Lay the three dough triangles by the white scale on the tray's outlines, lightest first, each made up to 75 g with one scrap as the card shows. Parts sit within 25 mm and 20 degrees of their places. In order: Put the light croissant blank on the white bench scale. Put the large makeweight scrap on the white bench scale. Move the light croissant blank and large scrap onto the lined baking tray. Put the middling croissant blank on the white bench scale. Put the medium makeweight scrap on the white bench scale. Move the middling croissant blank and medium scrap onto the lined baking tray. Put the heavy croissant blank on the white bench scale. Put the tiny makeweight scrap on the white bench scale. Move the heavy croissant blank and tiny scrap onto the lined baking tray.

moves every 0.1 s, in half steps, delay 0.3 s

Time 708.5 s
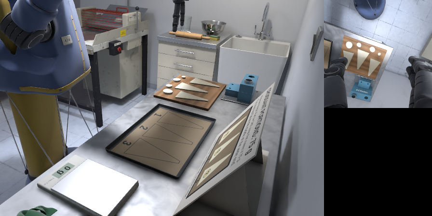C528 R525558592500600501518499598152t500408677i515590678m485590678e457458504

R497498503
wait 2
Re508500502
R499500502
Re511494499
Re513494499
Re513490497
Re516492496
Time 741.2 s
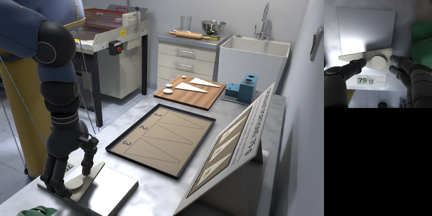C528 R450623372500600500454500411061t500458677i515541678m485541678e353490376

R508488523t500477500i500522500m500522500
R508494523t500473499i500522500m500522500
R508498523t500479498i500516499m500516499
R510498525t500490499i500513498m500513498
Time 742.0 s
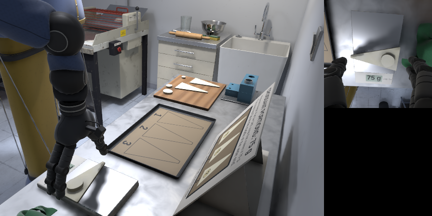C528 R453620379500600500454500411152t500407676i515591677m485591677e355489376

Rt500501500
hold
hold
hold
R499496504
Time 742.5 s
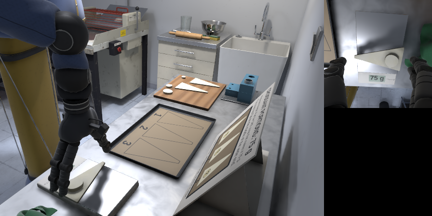C528 R455620381500600500454500411152t500405676i515593677m485593677e357489376

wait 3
R497508503
R498520501
R498528501500502500500
R498528501
R497526503
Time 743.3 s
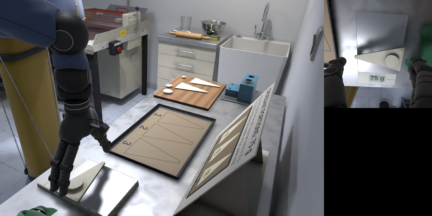C528 R455621381500600500454500411152t500405675i515593677m485593677e357489376

R497520503t500506501i500496501m500495501
R497512503i500495501m500494501
Rt500507501m500497501
Rt500505500i500494500m500494500
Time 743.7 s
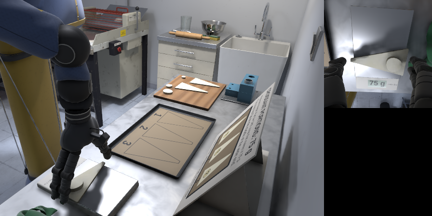C528 R455626381500600500453500411152t500405675i515593677m485593677e360490376

Rt500501501i500498501m500498501
Rt500503502i500496501m500496501
R499494502t500507503i500496502m500496502
R499482502
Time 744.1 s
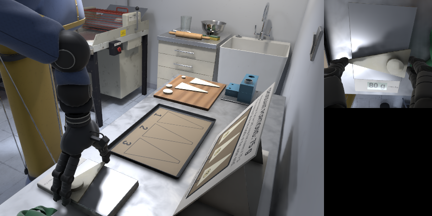C528 R454629381500600500454500411152t500412676i515588678m485589678e360491376

R499468504t500507502i500495502m500495502
R504444509500502500500
R513428520500508500500
R537428547500522500500m500496501
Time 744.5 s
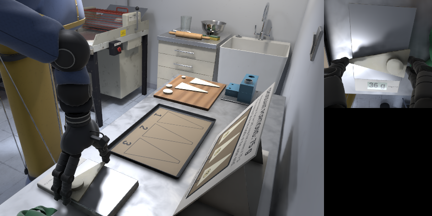C528 R454628381500600500454500411151t500413677i515586678m485586678e360491376

R557446575499536502500
R574470594499544502500e590490503
R581488602499546502500e603492509
R581496602500548500500e607494512
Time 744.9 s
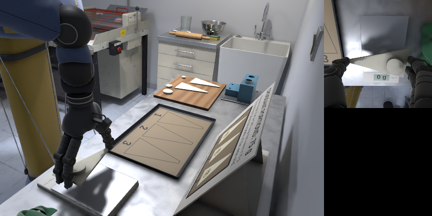C528 R458616386501600500447501415148t500415677i515585679m485585679e359489376

R576498603500548500500
R578496603500548500500i500496501m500497501
R578496603500548500500
R580496604501548498500e610504531
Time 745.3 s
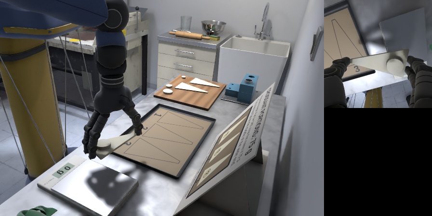C528 R475612405500600500422499437146t500416678i515584679m485584679e379487378

R578496603501548498500t500504501
R578494603501548498500
R578496603500548500500m500497501
R579496602500548500500e606510553
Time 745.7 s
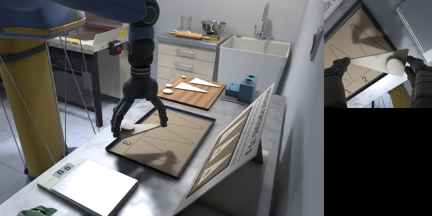C528 R492613426500600499405499469145t500416678i515583679m485584679e403488383

R579498602501548498500e601512556
R579496602501548498500m500497500e600516562
R576502603501546498500e600506568
R571524591501542498500i500497500e595498571
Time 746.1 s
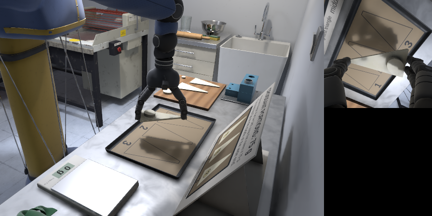C528 R509612447499600500400499504143t500417678i515583679m485583679e426490393

R559554576501536498500t500503500e578522564
R534572544501522498500t500504500i500497500e548546544
R510576517m500497501e524552525
R498560501t500504501i500496501m500496501e508540510
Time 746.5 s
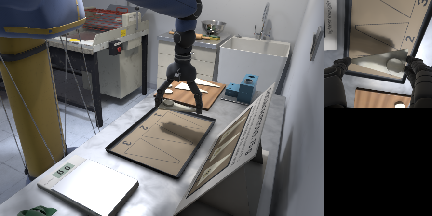C528 R526615467500600500407500536142t500417678i515582679m485582679e447490407

R496538501t500504501
R498514501
Rt500505501
hold
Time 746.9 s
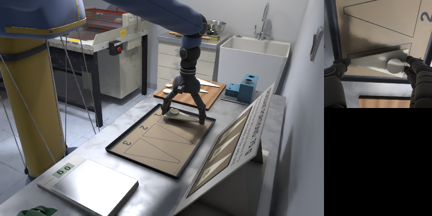C528 R530630473499600500411499546141t500418677i515582679m485582679e454498414

hold
hold
hold
hold
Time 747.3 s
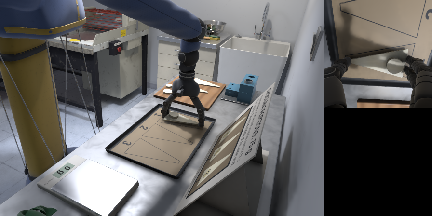C528 R531632473500600500411500545140t500419678i515581679m485581679e454500414

R498496499
Ri500496501m500496501
hold
hold
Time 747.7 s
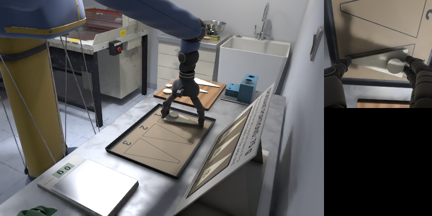C528 R530632473500600500411500545139t500420678i515581679m485581679e454500414

R498498501t500502500i500498500m500499500
Rt500500499i500501500m500501500
Rt500498500i500502500m500502500
Rt500497500i500503500m500503500
Rt500496501i500504500m500504500
Rt500491500i500508499m500508499
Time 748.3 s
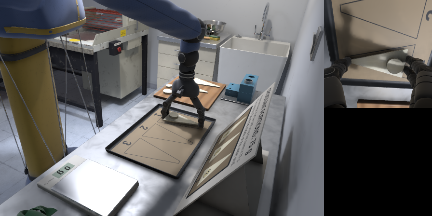C528 R530632473500600500411500545139t500419677i515580679m485581679e453500414

Rt500490498i500508498m500508498
Ri500506498
Rm500503499
hold
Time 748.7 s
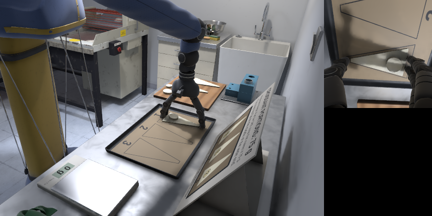C528 R530632473500600500411500545152t500411677i515588678m485589678e453500414

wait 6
R499494504
R499490504
R498478501t500497498i500504498m500503498
R498464501
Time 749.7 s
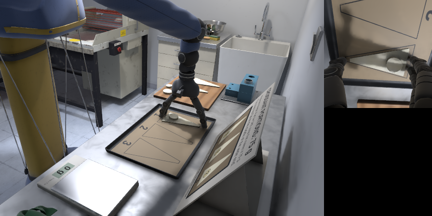C528 R530632473500600500411500545152t500406675i515592677m485593677e453500414

R502440509
R506416524
R517414552499502502500
R532440589e558476555
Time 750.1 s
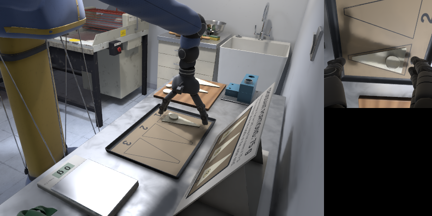C528 R530629473500600500411500545152t500404674i515595676m485595676e453498413

R543468617e577490578
R545488628498502501500
R545494628
R543498627
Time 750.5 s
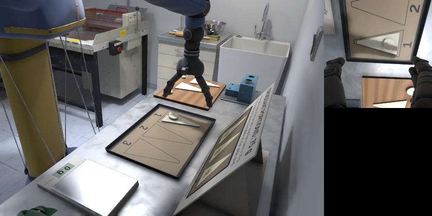C528 R535613486500600500411500546152t500403673i515596675m485596675e458491417

R543496625501502498500e577464609
R543498625
R547494626501502498500
R543500625500502500500e558494619
